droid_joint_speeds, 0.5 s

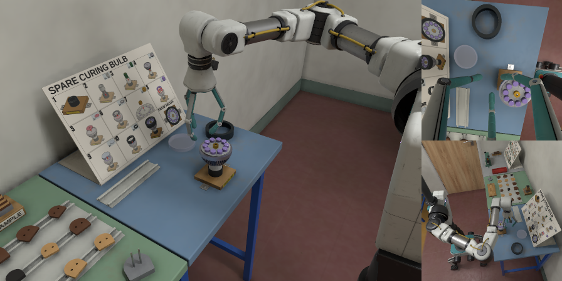R joints 98 40 -87 115 90 -96 -81, 564 -121 122, 5 -4 -100, -92 39 -6, 51, tips 0 -32 200, 27 15 200, -27 16 200. Torso joints 284. Base. Camera 100 528 644, 45 -69 -57, -83 -55 0

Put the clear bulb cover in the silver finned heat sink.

[-0.17, -0.14, -0.07, -0.71, -0.09, 0.19, -0.99, 0.42, 0.000, -0.038, 0.000, 0.033, 0.020, 0.000, -0.033, 0.018, 0.000, 0.002, 0.000, 0.000, 0.000]
